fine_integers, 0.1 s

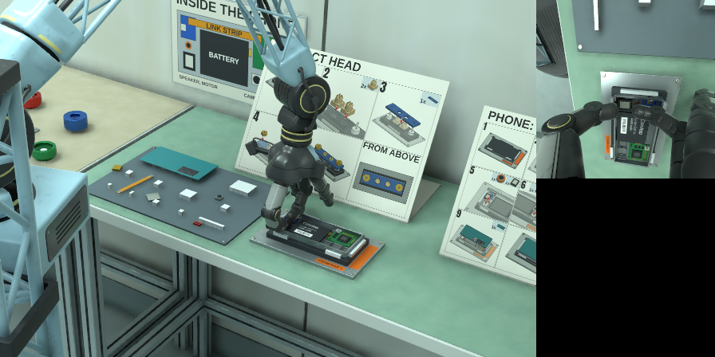R 541 -357 31, -9 5 -100, 95 -30 -10, 20, tips 0 -23 158, 30 116 165, 0 20 160, -30 125 157. Camera -920 -647 975, 85 19 -49, 24 -97 3
54060,-35735,3144,-24652,-17981,639,1974,0,-2266,15807,3034,11578,16455,0,2038,16018,-3034,12450,15717

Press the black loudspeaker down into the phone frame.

53351,-35431,3785,-24620,-17955,709,2008,0,-2291,15809,3034,12166,15925,0,1986,16016,-3034,12370,15747
